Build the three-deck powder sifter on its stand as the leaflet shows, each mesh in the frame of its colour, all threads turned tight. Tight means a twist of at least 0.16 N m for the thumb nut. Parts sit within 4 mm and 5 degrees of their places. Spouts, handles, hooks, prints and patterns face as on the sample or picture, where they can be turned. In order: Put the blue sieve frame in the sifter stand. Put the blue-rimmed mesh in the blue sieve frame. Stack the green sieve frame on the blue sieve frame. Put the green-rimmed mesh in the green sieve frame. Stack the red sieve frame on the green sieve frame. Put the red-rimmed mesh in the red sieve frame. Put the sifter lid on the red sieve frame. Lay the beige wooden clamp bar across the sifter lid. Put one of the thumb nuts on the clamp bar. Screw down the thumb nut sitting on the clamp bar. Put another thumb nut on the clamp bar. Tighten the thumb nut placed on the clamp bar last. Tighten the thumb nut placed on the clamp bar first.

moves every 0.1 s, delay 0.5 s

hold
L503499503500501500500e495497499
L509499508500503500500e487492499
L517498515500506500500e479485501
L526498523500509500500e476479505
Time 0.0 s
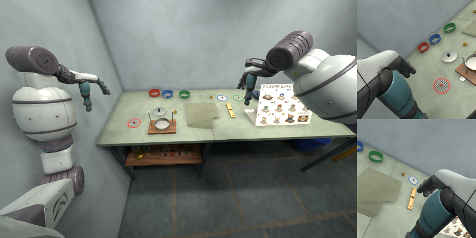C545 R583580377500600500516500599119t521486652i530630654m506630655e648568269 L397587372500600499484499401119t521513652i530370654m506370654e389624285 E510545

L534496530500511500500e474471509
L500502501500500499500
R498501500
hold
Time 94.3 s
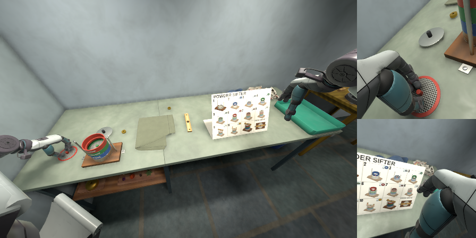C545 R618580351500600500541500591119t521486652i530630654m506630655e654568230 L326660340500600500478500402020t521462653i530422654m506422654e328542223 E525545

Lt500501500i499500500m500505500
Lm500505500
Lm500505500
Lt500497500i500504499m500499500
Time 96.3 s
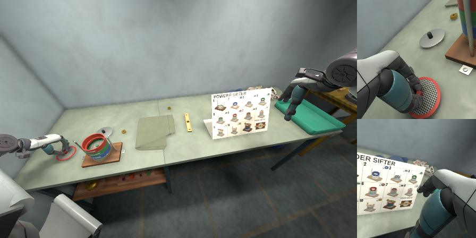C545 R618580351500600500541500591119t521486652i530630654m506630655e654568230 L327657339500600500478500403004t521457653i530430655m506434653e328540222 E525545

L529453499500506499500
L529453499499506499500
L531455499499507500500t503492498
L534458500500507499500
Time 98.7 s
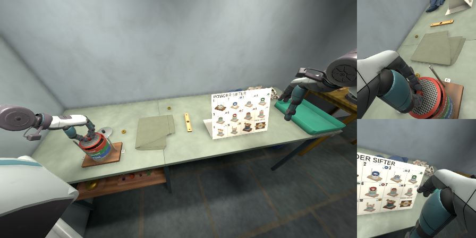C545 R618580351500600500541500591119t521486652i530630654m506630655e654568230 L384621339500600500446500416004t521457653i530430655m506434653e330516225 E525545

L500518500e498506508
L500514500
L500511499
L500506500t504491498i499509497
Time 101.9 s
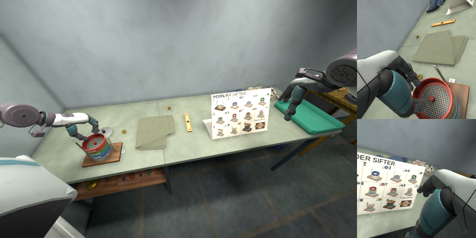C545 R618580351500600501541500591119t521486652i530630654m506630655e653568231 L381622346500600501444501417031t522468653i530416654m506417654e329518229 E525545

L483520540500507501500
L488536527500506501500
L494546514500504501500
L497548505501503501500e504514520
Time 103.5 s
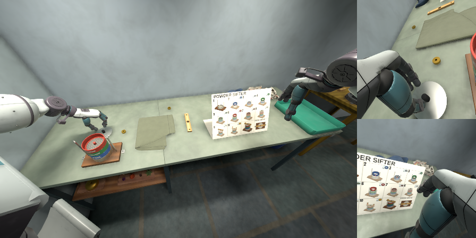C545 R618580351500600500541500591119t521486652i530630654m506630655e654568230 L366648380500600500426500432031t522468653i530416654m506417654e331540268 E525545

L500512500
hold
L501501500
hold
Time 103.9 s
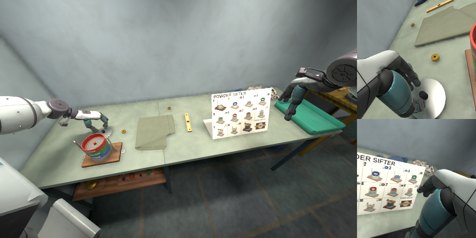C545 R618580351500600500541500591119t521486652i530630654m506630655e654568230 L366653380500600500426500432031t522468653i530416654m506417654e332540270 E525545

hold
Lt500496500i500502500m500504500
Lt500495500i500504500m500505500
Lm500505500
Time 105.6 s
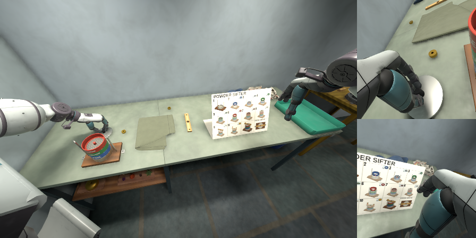C545 R618580351500600500541500591119t521486652i530630654m506630655e654568230 L366657380500600500426500432011t521459654i530422654m506432655e332541273 E525545

L500478499
L500465499500498500500t503491498
L499455499500497500500
L500448500500497500500
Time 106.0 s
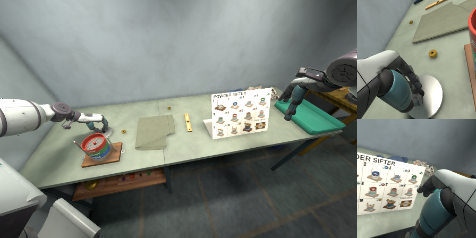C545 R618580351500600500541500591119t521486652i530630654m506630655e654568230 L366657380500600500426500432006t521456653i530424655m506434653e332541273 E525545

L500447498500497500500e495491478
L501446497500497500500e495494476
L505453488499496500500e495492472
L511463474499495500500e495486465
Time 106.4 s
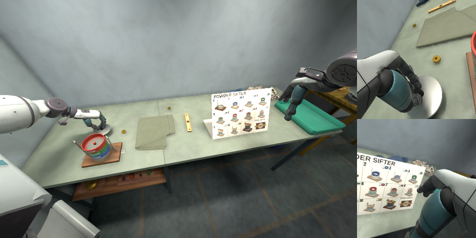C545 R618580351500600500541500591119t521486652i530630654m506630655e654568230 L366647380500600500428500431005t520455653i530424655m506435653e331539268 E525545

L517479459499494500500
L520490452500493499500
L521497450500494499500
L521500450500494499500
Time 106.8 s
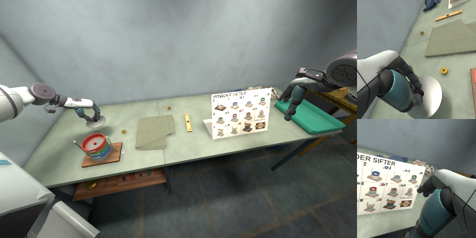C545 R618580351500600500541500591119t521486652i530630654m506630655e654568230 L366626379500600501431500428005t520455653i530424655m506435653e329536259 E525545

L521501452500494499500
L520501455499494499500e504480464
L516500463499496500500
L511501473499497500500
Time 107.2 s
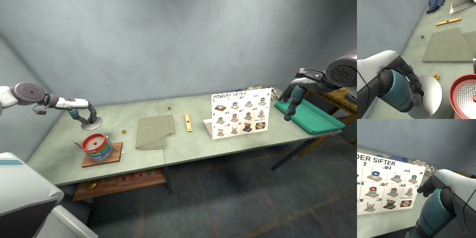C545 R618580351500600500541500591119t521486652i530630654m506630655e654568230 L373618363500600500438500422005t520455653i530424655m506435653e327529244 E525545

L506501485t504491497i500510497
L503501494
hold
hold
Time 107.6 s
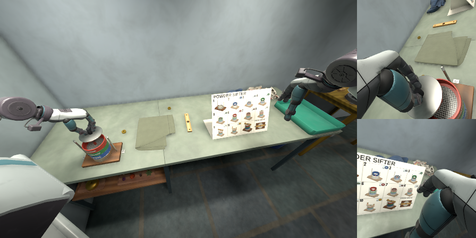C545 R618580351500600500541500591119t521486652i530630654m506630655e654568230 L381618344500600500445500417005t520455653i530424655m506435653e329520228 E525545

hold
L500501500501500499500
L500503499503500498500
L499507499503500498500
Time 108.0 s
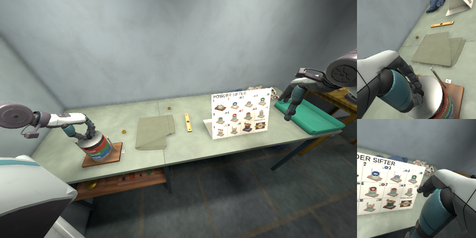C545 R618580351500600500541500591119t521486652i530630654m506630655e654568230 L384618339500600500446500416006t520455652i530424655m506435653e330516223 E525545

L499511499502500498500
L500511500
L500509500
L500506500
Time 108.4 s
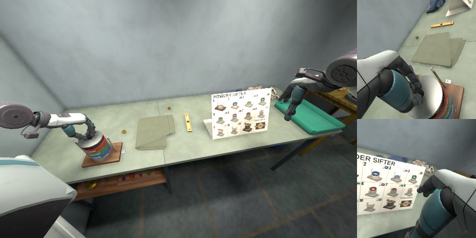C545 R618580351500600500541500591119t521486652i530630654m506630655e654568230 L384619339501600501446501416006t520455652i530424655m506435653e330517223 E525545

L500505500
L500503500
L500502500t505491498
hold
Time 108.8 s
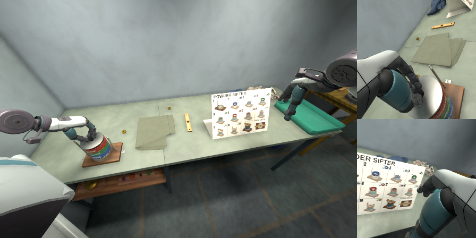C545 R618580351500600500541500591119t521486652i530630654m506630655e654568230 L384623339503600503446504416006t521455652i530424655m506435653e330519222 E525545

hold
hold
L500499500t501495499i500505499
Lt499500500i500501500
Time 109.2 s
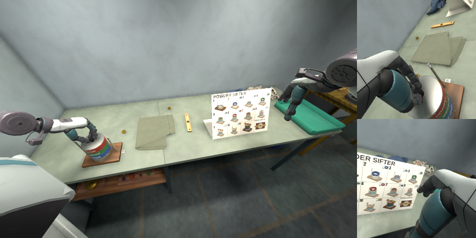C545 R618580351500600500541500591119t521486652i530630654m506630655e654568230 L384624339503600503446504416006t521455652i530424655m506435653e329519223 E525545

L500499500i500499500m500499500
Lt500501500
Li500499499m500498500
Lt501501499m500498500
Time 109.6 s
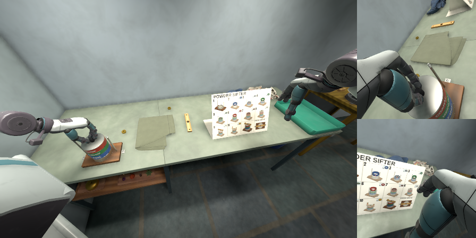C545 R618580351500600500541500591119t521486652i530630654m506630655e654568230 L384624339503600503446504416006t522456653i530424655m506435653e329519224 E525545

Lt501505499i500495499m500494500
Lt500508500i500493500m500488501
Lt500506501i500495501m500489502
L500499500t499502501i500500501
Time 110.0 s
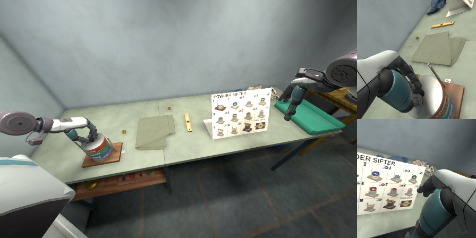C545 R618580351500600500541500591119t521486652i530630654m506630655e654568230 L384624339503600503446504416009t521457653i530422655m506434653e329519223 E525545

L500493500t500503500i500499500m500494501
L500485500t500506500i500495500m500492500e501500492
L504473500t500510500i500491500m500490500e502498489
L510462502500501500500t500511500i500490500m500489500e502496490
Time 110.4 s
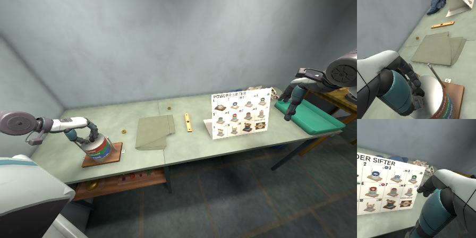C545 R618580351500600500541500591119t521486652i530630654m506630655e654568230 L384624339503600503446504416021t522463653i530416654m506425653e329519223 E525545

L525468509500504500500i500494500
L541483518500508500500i500498500
L552498525500510500500
L554502528500510500500e496512556
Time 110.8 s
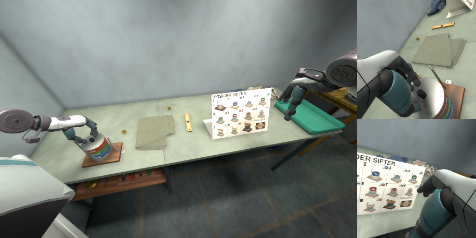C545 R618580351500600500541500591119t521486652i530630654m506630655e654568230 L384620339503600503446504416033t521468653i530413655m506416654e330518222 E525545

L554503527500510500500e498516557
L554504525500510500500e501518559
L554506523500509501500e504519560
L554508524501509501500e507521560
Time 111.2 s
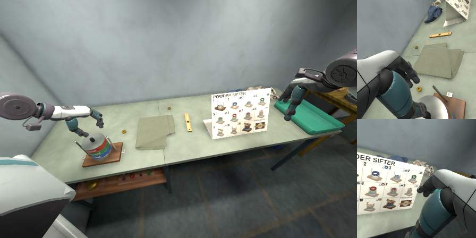C545 R618580351500600501541500591119t521486652i530630654m506630655e654568231 L395610344503600503440504420050t521477653i530406655m506407654e329518226 E525545

L553510525501510500500e511524560
L553512526500510500500
L552514526500510500500
L552514526500509500500
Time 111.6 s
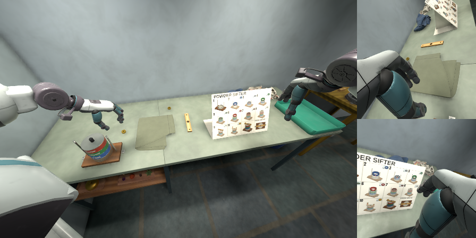C545 R618580351500600500541500591119t521486652i530630654m506630655e654568230 L417611354503600502430504429050t521477653i530406655m506407654e329523248 E525545

L552514525501509500500
L552513525501509500500
L551514526501510501500
L551514526500510501500
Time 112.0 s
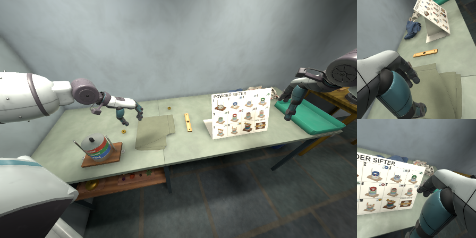C545 R618580351500600500541500591119t521486652i530630654m506630655e654568230 L439615364502600502421503439050t521477653i530406655m506407654e333532273 E525545

L552514526500510500500e539522549
L552513526500509500500e541519546
L552513526501509500500e543518543
L552514525501509500500e545519540
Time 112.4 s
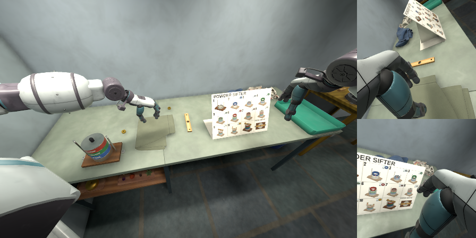C545 R618580351500600500541500591119t521486652i530630654m506630655e654568230 L459621375502600501414502450050t521477653i530406655m506407654e343542297 E525545

L552514525501509500500e547519538
L552513526500509500500e550518536
L551516525500510500500e551518532
L550518524501510500500
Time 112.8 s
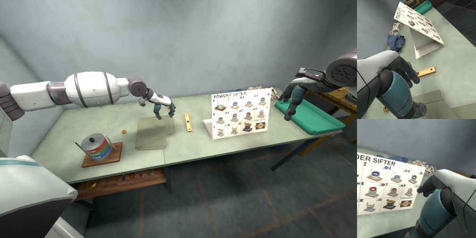C545 R618580351500600500541500591119t521486652i530630654m506630655e654568230 L480627386501600500407501462050t521477653i530406655m506407654e358552317 E525545

L540529518501509501500
L529540511501507500500
L514540506500505500500
L505532501500503500500
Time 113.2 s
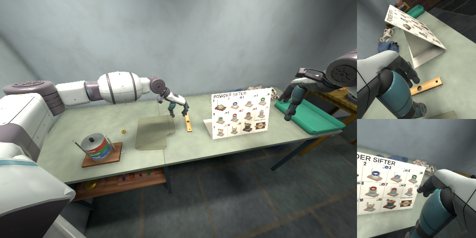C545 R618580351500600500541500591119t521486652i530630654m506630655e654568230 L501633396501600500403501475050t521477653i530406655m506407654e377559333 E525545

L499517500e504505500
L499508499
L499500500501500500500
hold
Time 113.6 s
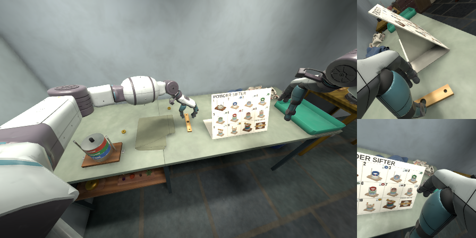C545 R618580351500600500541500591119t521486652i530630654m506630655e653568230 L516646403500600500401500487050t521477653i530406655m506407654e396568342 E525545

hold
L500505504
L501511506
L501518505
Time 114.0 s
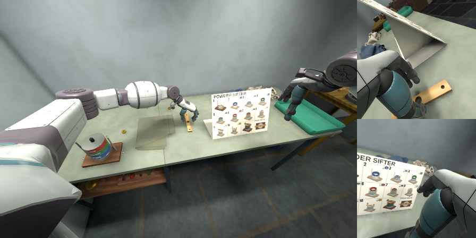C545 R618580351500600501541500591119t521486652i530630654m506630655e654568230 L517652403500600499401500489050t521477653i530406655m506407654e400572343 E525545

L501521503
L500519501
L500513500
L500505500
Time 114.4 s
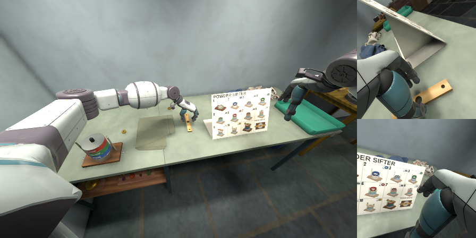C545 R618580351500600500541500591119t521486652i530630654m506630655e654568230 L517653404500600500401500489050t521477653i530406655m506407654e400572343 E525545

hold
hold
hold
L499502500
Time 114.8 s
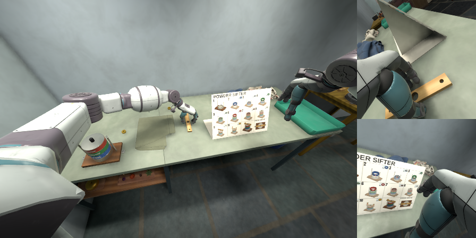C545 R618580351500600500541500591119t521486652i530630654m506630655e654568230 L517661405500600500401500489050t521477653i530406655m506407654e403576342 E525545

hold
L500500500
Li499501500
hold
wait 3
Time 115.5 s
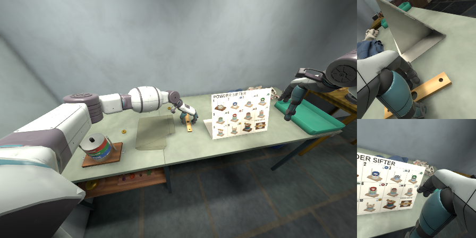C545 R618580351500600500541500591119t521486652i530630654m506630655e654568230 L517662405500600500401500489050t521477653i530406655m506407654e403577343 E525545

Lt500499500i500502500m500501500
Lt500496500i500505500m500504500
Lt500495500i500506500m500505500
L500501500i500506500m500505500
Lt500496500i500506500m500505500
Lt500496500i500506500m500505500
Lt500496500i500507500m500505500
Lt500496500i501507500m500505500
Lt500495500i501507499m500505500
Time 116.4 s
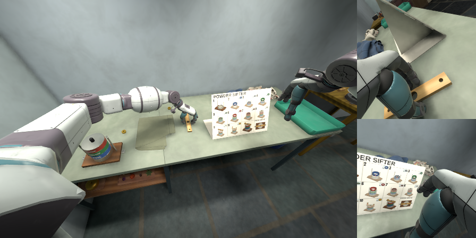C545 R618580351500600500541500591119t521486652i530630654m506630655e654568230 L517662405500600500401500489043t521475653i529411655m506410654e403577342 E525545

L499501500t500499500i500503499m500505500
Lt499500500m500502500
Lt500495499i500505499
Lt501489498i500508498m500502499
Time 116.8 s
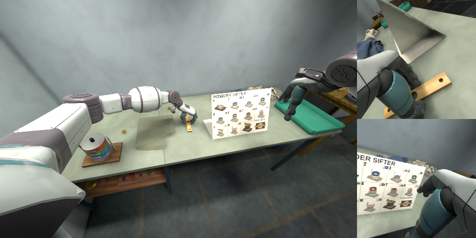C545 R618580351500600500541500591119t521486652i530630654m506630655e654568230 L517662405500600500401500489033t522471653i529417655m506416654e403577343 E525545

Lt501485496i500511497m500503498
hold
L500495500500501500500t501485497m500504499
L500485500500503500500
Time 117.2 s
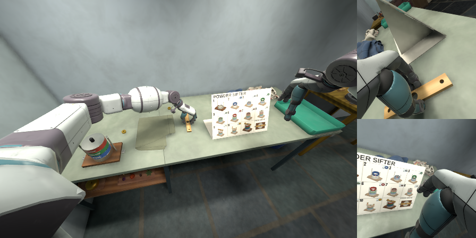C545 R618580351500600500541500591119t521486652i530630654m506630655e654568230 L517662405500600500401500489029t521470654i530421655m506420655e403577343 E525545

L496471498500505499500
L490460494500508499500
L477459487500511500500
L464465481500513500500e468481490
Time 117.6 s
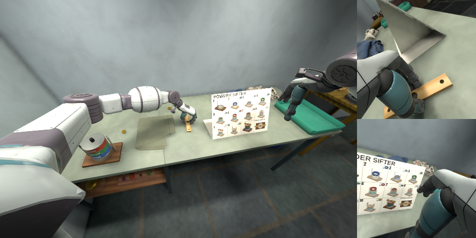C545 R618580351500600500541500591119t521486652i530630654m506630655e654568230 L517662405500600500401500489027t521469653i530422655m506420654e403577343 E525545

L455474476500514500500e462483486
L451479475499515500500e462485483
L450483473499516501500e463488481
L450482474499516501500e465486480
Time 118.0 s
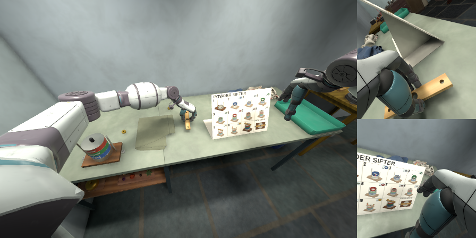C545 R618580351500600500541500591119t521486652i530630654m506630655e654568230 L515652404501600500400501495027t521469653i530422655m506420655e400573342 E525545

L450483473499515501500e466486479
L450483474499515500500e467485478
L450483473499515500500e469485477
L450483473499515500500e471484477
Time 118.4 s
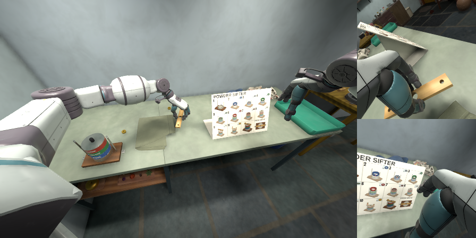C545 R618580351500600500541500591119t521486652i530630654m506630655e654568230 L499640395501600501401500514027t521469653i530422655m506420655e386567337 E525545

L450482474499515501500
L450484473499516501500
L450483474499516501500
L450483473499515501500
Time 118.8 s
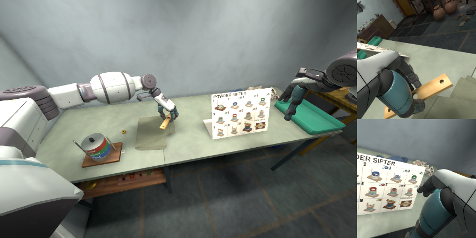C545 R618580351500600501541500591119t521486652i530630654m506630655e654568230 L479633384501600501406500535027t521469653i530422655m506420655e371561328 E525545

L450482473498515501500
L450483473498515501500
L450483474499515501500
L450483474500515501500
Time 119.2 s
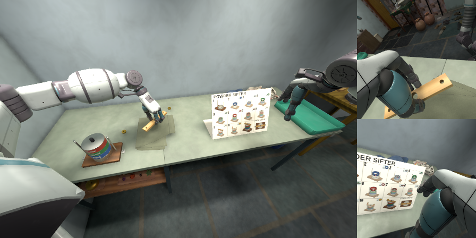C545 R618580351500600500541500591119t521486652i530630654m506630655e654568230 L460626374501600501416500554027t521469653i530422655m506420655e359554317 E525545

L450485473499516501500
L449487472499516501500
L448491472499515501500
L448493473499515501500
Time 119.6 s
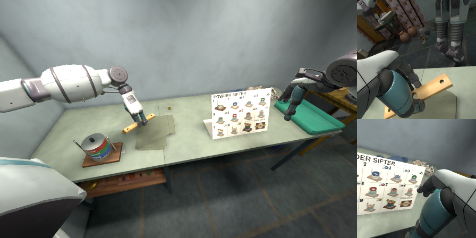C545 R618580351500600501541500591119t521486652i530630654m506630655e654568230 L440619363501600500429500570027t521468653i530422655m506420655e349547306 E525545

L448496473499515501500t503486497m500505498e486484467
L448498473499515501500e487486466
L449499473499515501500
L452500474499514501500
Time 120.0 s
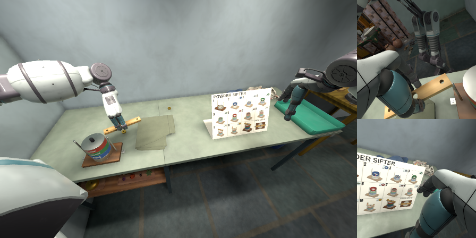C545 R618580351500600501541500591119t521486652i530630654m506630655e654568230 L420613352501600501445500584027t521468653i530422655m506420655e341539293 E525545

L463504480500511501500
L477509487500507501500
L489509494
L496505499
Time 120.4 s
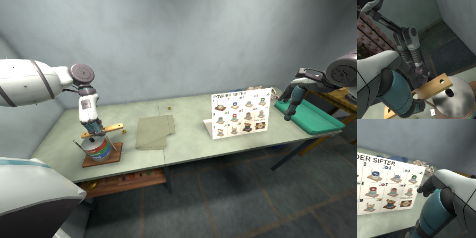C545 R618580351500600500541500591119t521486652i530630654m506630655e654568230 L399610341501600500464500593027t522469653i530422655m505421654e334532279 E525545

hold
hold
hold
L500501507501500501500
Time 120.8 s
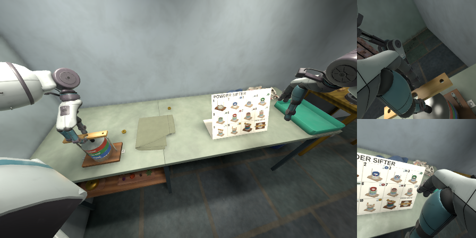C545 R618580351500600501541500591119t521486652i530630654m506630655e654568230 L384612333501600501478500598027t522469653i530422655m505421654e332526269 E525545

L499504513t500485497i499510498
L499509514501501501500
L500513510501501501500
L500510504
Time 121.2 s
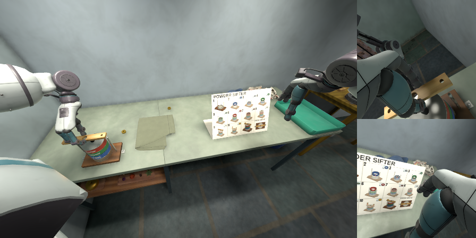C545 R618580351500600500541500591119t521486652i530630654m506630655e654568230 L383613332500600500479500598027t522469653i530422655m505421654e332526268 E525545

L500504501
hold
hold
hold
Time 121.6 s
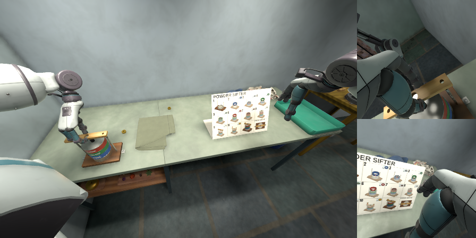C545 R618580351500600500541500591119t521486652i530630654m506630655e654568230 L382615336499600501480499598027t522469653i530422655m505421654e332527271 E525545

hold
L500502501500499500500
L500503501
L500504500
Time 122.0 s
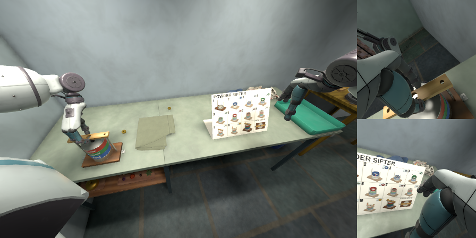C545 R618580351500600500541500591119t521486652i530630654m506630655e654568230 L382617337498600502480498598027t521469654i529422655m505421654e333528273 E525545

L500504500
L500504500
L500504500
L500504500
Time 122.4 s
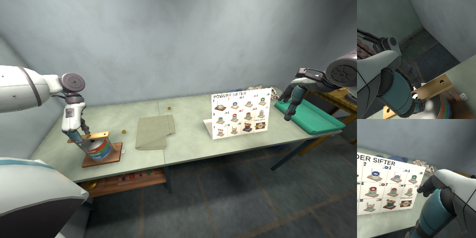C545 R618580351500600500541500591119t521486652i530630654m506630655e654568230 L382618337498600502480498598027t521469654i529422655m505421654e333528273 E525545

L500504500
L500505500
L500504500
hold
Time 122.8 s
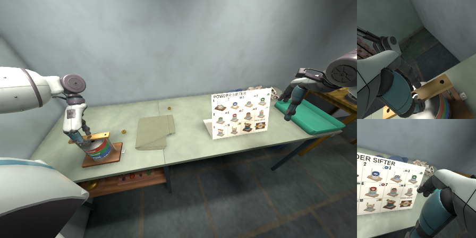C545 R618580351500600500541500591119t521486652i530630654m506630655e654568230 L383619337498600502479498598027t521469654i529422655m505421654e333528273 E525545

hold
hold
L500501500
L500503500
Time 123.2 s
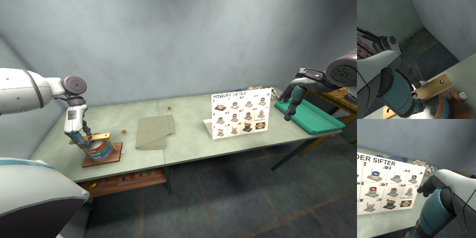C545 R618580351500600500541500591119t521486652i530630654m506630655e654568230 L382621337498600502479498598027t521469654i529422655m505421654e333529274 E525545

L500504500
L500505500
L500505500
L500505500
L500500500
